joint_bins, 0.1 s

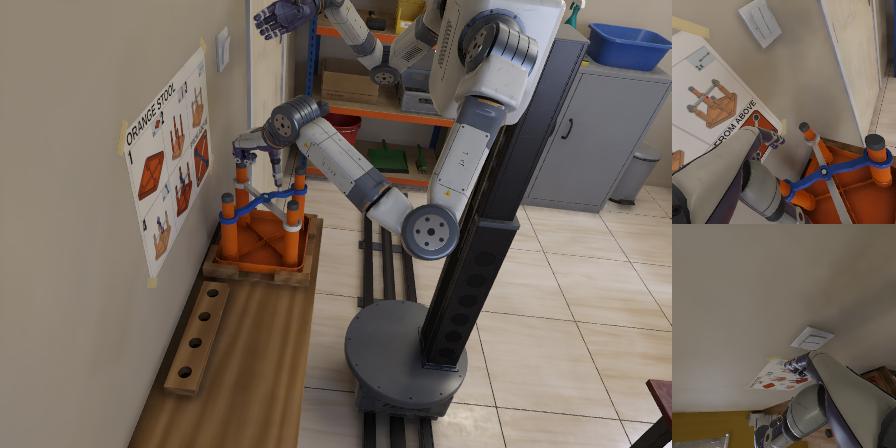R joints 26 32 -12 124 -105 56 -82, 506 -67 544, -3 99 14, 90 8 -43, 96, tips 15 -12 123, 21 106 124, 4 106 125, -13 107 122, -28 104 102. L joints 17 39 -18 116 52 -70 -2, 510 190 272, 5 -12 -99, -81 58 -11, 96, tips 15 12 123, 24 -105 124, 6 -107 125, -10 -41 65, -22 -40 58. Torso joints 887. Base. Camera 347 1073 839, -2 -78 -62, -99 -5 10

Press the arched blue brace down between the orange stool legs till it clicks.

128 128 128 127 129 128 127 255 128 128 128 128 128 128 128 128 128 128 128 128 128 128 128 111 132 142 133 131 142 130 255 128 128 128 128 128 128 128 128 128 128 128 128 128 128 128 128 128 128 128
